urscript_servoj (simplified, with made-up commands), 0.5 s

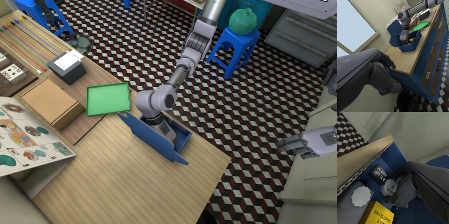R joints 22 3 76 38 -78 -89, 570 -199 821, 29 -5 -96, 15 99 0, 43, tips 15 17 124, 23 76 125, 5 74 125, -12 42 56, -28 39 51. L joints -6 19 131 50 -78 -30, 419 201 973, 16 -19 -97, -62 74 -25, 45, tips 15 -17 124, 23 -77 125, 5 -77 125, -11 -40 66, -27 -38 59. Torso joints 520. Base. Camera 750 -130 1506, -42 -15 -89, -45 89 6
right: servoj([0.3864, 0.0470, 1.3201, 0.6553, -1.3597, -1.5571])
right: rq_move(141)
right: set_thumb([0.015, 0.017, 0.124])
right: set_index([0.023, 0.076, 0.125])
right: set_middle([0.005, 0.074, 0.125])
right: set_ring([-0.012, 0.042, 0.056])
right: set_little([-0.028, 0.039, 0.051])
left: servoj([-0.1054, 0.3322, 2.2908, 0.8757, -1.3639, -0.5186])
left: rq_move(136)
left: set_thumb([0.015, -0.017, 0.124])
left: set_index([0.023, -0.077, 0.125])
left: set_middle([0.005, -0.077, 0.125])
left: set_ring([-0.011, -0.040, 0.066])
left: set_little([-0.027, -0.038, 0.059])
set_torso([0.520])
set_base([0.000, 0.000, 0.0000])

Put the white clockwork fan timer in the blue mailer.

right: servoj([0.3858, 0.0470, 1.3214, 0.6554, -1.3597, -1.5566])
right: rq_move(130)
right: set_thumb([0.015, 0.015, 0.124])
right: set_index([0.023, 0.078, 0.126])
right: set_middle([0.005, 0.076, 0.125])
right: set_little([-0.027, 0.040, 0.051])
left: rq_move(135)
left: set_thumb([0.015, -0.017, 0.125])
left: set_index([0.023, -0.078, 0.126])
left: set_middle([0.005, -0.077, 0.126])
left: set_ring([-0.012, -0.040, 0.065])
